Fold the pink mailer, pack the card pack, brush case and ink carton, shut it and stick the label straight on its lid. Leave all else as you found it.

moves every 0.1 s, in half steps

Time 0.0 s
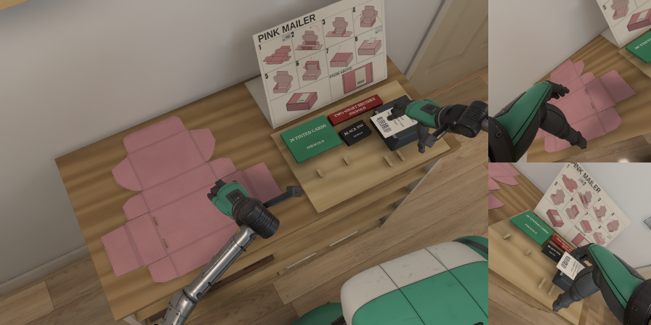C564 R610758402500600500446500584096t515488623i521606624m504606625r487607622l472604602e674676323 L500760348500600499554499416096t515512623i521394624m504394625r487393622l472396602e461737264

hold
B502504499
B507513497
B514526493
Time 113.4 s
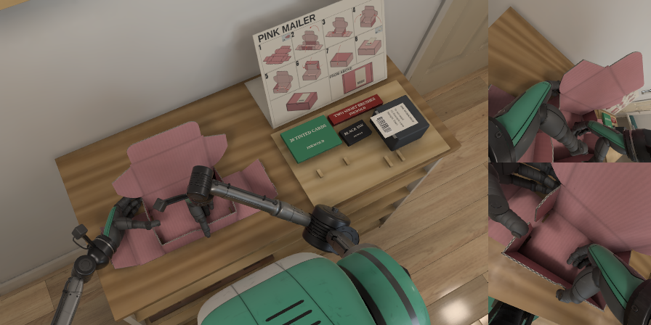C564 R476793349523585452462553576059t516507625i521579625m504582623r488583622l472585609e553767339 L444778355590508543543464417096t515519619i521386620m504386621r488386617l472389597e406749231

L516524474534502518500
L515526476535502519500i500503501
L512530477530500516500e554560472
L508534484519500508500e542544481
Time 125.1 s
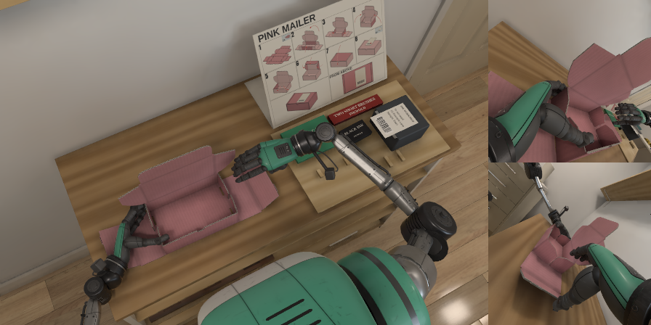C564 R511781381451587498420454460096t515488623i521606624m504607625r488607622l472604602e610754335 L447788349589509545546493411096t531510622i521389620m504388622r488387617l474393601e420765223

Lt484502500r500499500
Lt484502500i500502501r500499500l498501501
Lt484503500i500501501
hold
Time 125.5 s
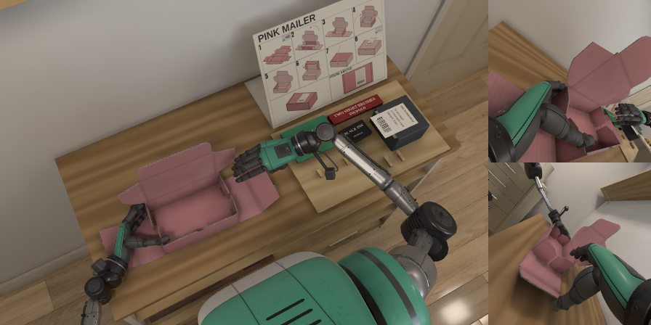C564 R511781381451587498420454460096t515488623i521606624m504607625r488607622l472604602e610754335 L447788349589509545546492412096t531514621i521387620m504388622r487386617l474396602e420765223

Lt484503499
Li500502500
Lt484502499m500501500
L502518496t484502500
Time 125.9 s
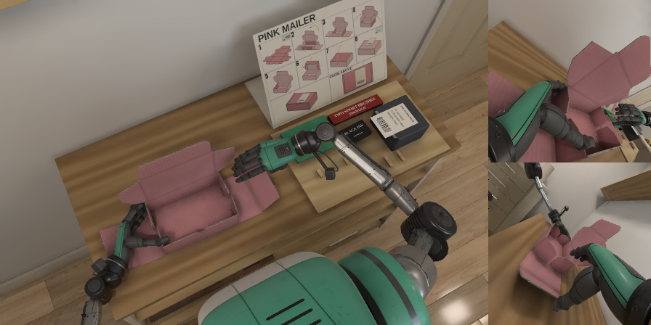C564 R511781381451587498420454460096t515488623i521606624m504607625r488607622l472604602e610754335 L447788349589509546546492412096t531516620i521387620m504388622r487386617l474396602e420765223

Li500501501
Lt484501500m500501501
hold
hold
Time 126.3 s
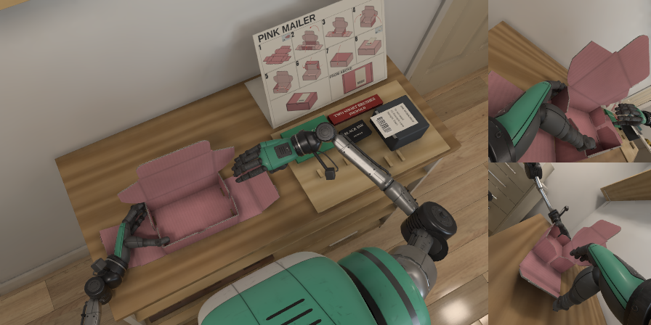C564 R511781381451587498420454460096t515488623i521606624m504607625r488607622l472604602e610754335 L447788349589509545546492412096t531517619i522386620m504387622r487386617l474396602e420765223

hold
hold
hold
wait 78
R509512496499502506500e514498487
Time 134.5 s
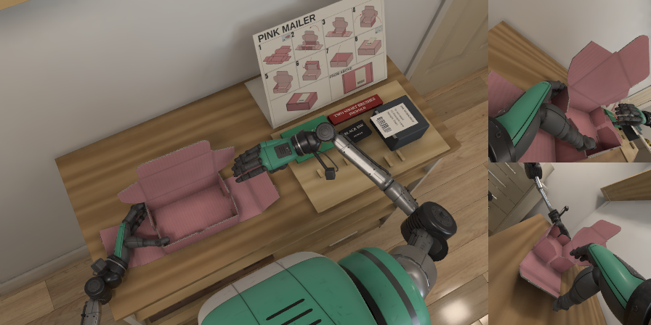C564 R511781381451587498421454460096t515488623i521606624m504607625r488607622l472604602e610754335 L447788349589509545546492412096t531517619i522386620m504387622r487386617l474396602e420765223

R516524491495504513500e520506475
R514530491492504519500e512516473
R503528495490502519500
R490520497488500523500
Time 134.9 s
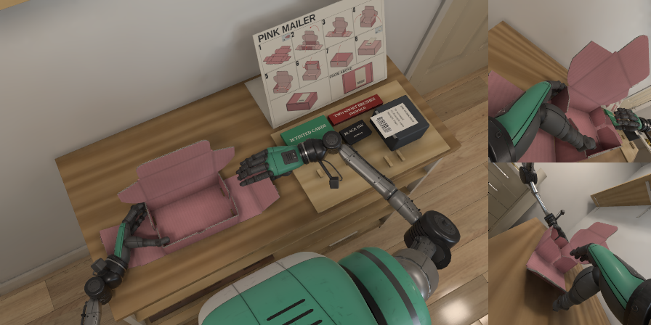C564 R513786379440580495426442465096t515488623i521606624m504607625r488607622l472604602e612757331 L447788349589509545546492412096t531518619i522386620m504387622r487386617l474396602e420765223

R483514493486500526500
R478506490489500526500
R476494490490500522500
R483460493487500525500
